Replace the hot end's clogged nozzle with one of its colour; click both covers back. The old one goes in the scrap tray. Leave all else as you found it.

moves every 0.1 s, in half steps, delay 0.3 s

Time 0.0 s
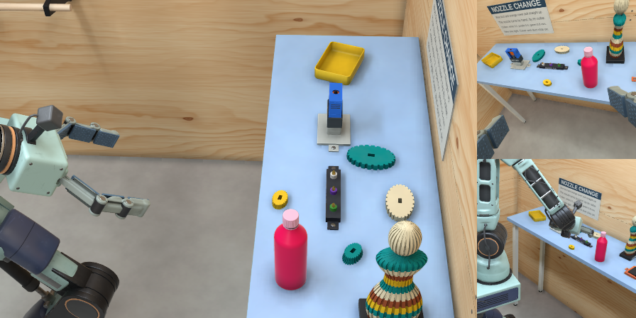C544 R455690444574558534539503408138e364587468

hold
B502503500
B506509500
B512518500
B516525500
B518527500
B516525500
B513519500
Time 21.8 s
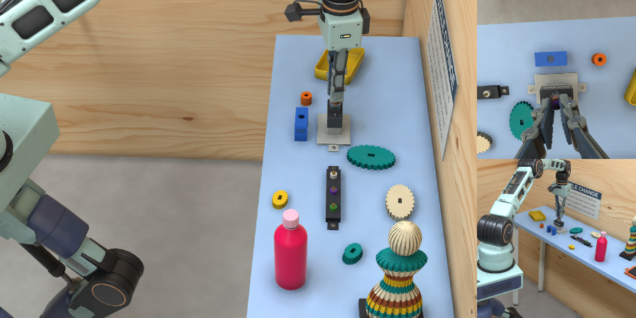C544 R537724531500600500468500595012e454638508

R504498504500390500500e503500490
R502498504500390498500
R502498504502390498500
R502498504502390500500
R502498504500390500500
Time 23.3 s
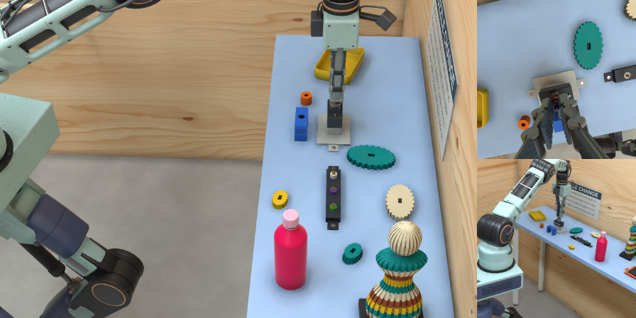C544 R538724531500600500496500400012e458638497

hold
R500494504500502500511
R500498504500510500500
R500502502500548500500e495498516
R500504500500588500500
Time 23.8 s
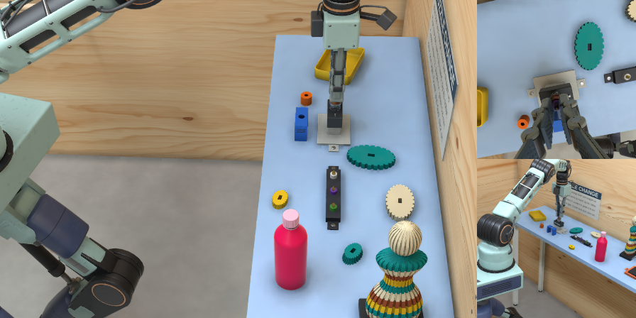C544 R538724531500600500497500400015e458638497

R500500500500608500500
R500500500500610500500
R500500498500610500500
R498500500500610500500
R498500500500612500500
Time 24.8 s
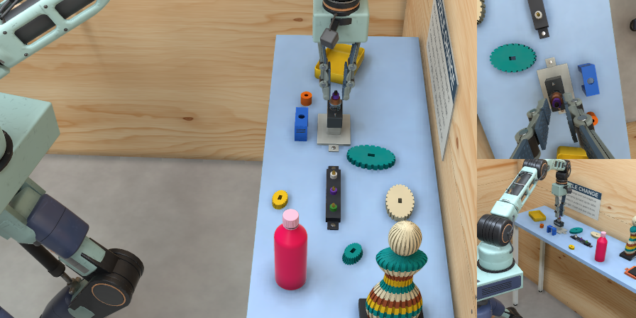C544 R538724531500600500404500526023e456638505

R500500500500612500500
R500500500500612498500
R500502500500612498500
R498500500500610500500
R498500498500612500500
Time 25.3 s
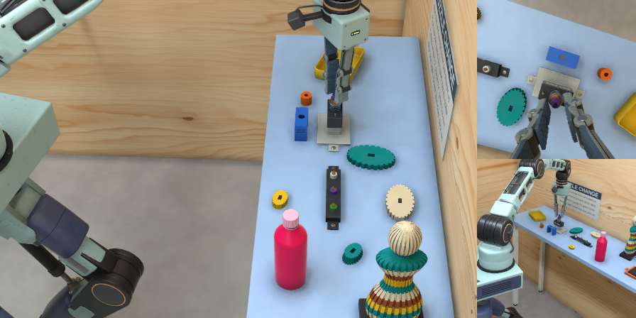C544 R538724531500600500475500597023e454638509

R500500500500610500500e494508522
R500500500500612500500
R500500500500612500500
R500500498500612498500
R500500500500610498500
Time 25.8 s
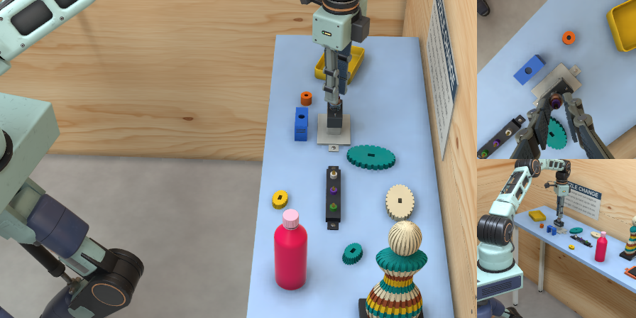C544 R538724531500600500571500571023e453639514

R500500500500610500500
R500500500500610500500
R500502498500612500500
R500500500500612500495
R502500500500612498500
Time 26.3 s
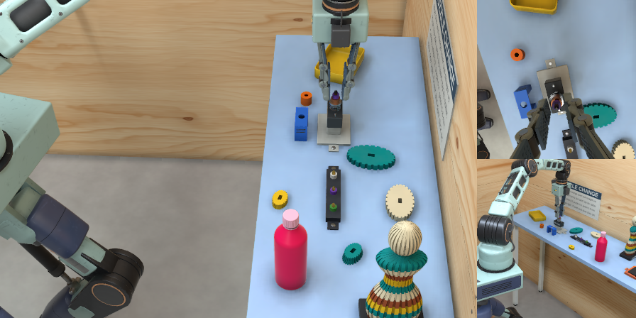C544 R538724531500600500597500475023e452641517

R500500500500604498500
R500500500500564500500
R500500500500522500500
R500500500500504500500
R500498500500500500482
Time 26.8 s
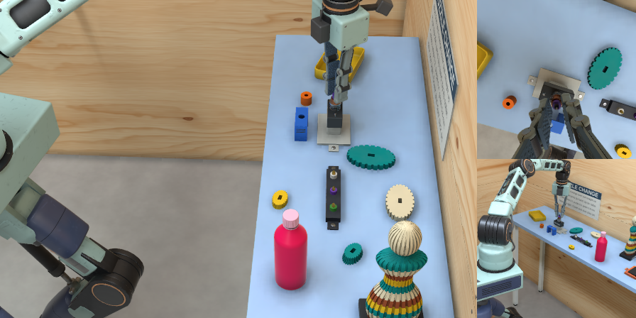C544 R538724531500600500540500408018e451642520

R500500500
hold
hold
hold
hold
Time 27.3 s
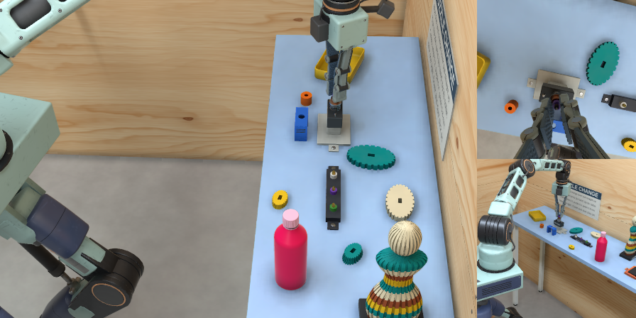C544 R538724531500600500538500408012e451642520

R500500500500492500500
R500500500500454500500
R500500500500412502500e500500494
R500500500500392502500
R500500500500388500500
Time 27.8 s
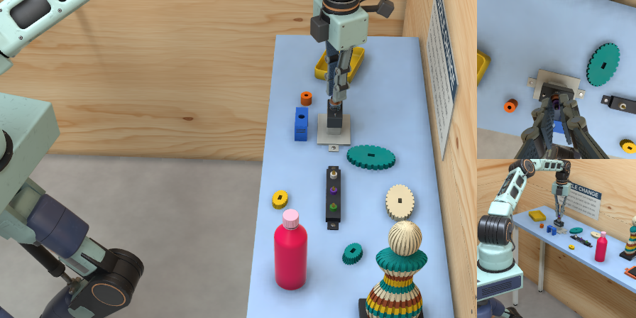C544 R538724531500600500551500414011e452642520

R500500500500388500500
R500500500500388502500
R500500500500388502500
R502500500500388500500
R502500500500388500500
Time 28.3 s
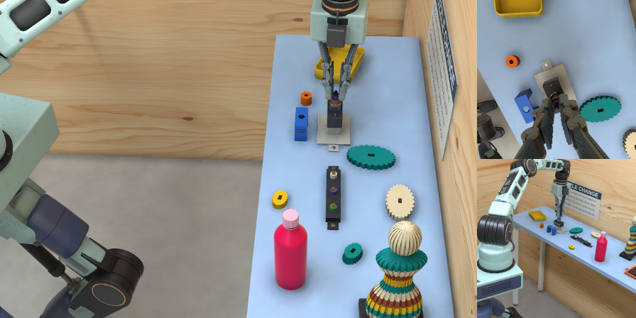C544 R538724531500600500600500499011e452640517

R502500500500388502500
R502500500500388502500
R502500500500388500500
R504500500500388500500
R504500502500390500500e505502490
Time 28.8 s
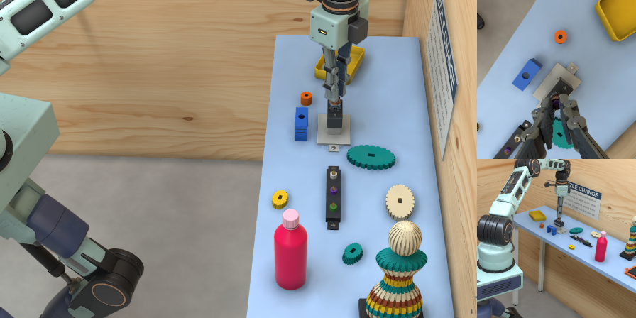C544 R537724531500600500551500586011e453638512

R504500502500388500500
R504500502500388500500
R504500502500390500500
R504500504500388500500
R504500504500388500500
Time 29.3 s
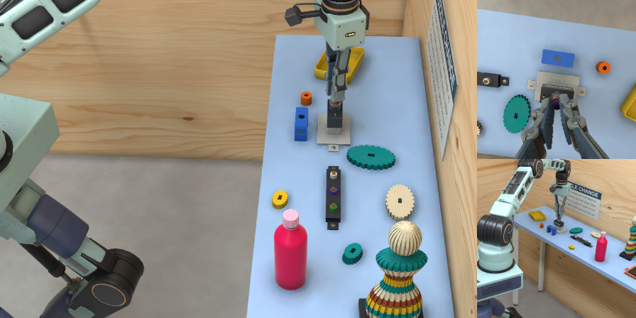C544 R537724531500600500451500587011e455638508

R504500504502388500500
R502500504502388500500
R502500504502388500500
R502498504502388500500
R502498504502388500500
